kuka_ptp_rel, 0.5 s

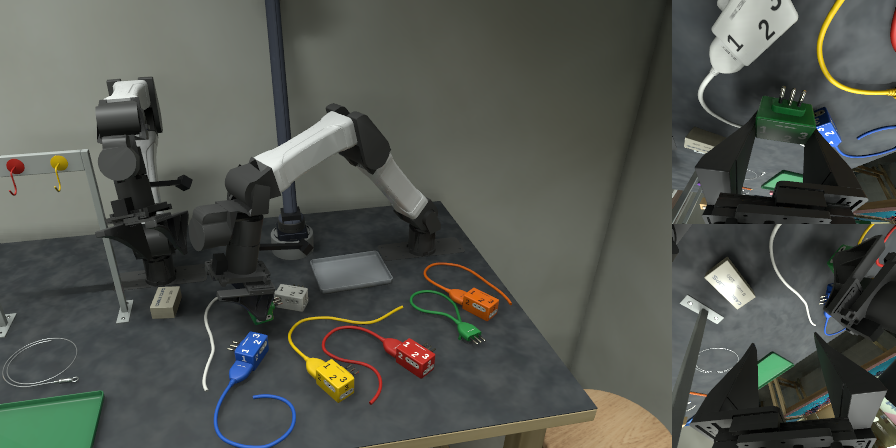R joints 3 -36 121 72 84 29, 220 -252 162, 38 13 -92, 37 89 27, 75. L joints 62 40 65 63 87 -13, 276 -95 53, 5 -20 -98, 97 26 0, 60. Camera 1129 -90 704, -86 15 -49, 18 98 -1

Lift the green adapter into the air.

L: PTP_REL {A1 0.97, A2 1.15, A3 5.80, A4 -7.26, A5 0.00, A6 0.04}
L: GRIP(49.6)
